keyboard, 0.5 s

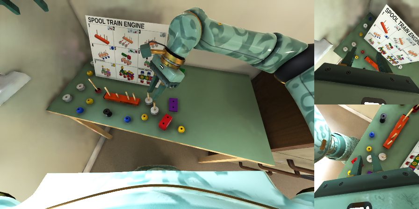R -13 310 231, -42 87 -26, -51 1 86, 27. L -337 105 360, -13 87 48, 96 -1 28, 58. Base. Camera 487, 0 86 51, 100 0 0

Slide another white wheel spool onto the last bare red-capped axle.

L> r1 s1 B -16 -60 7.8
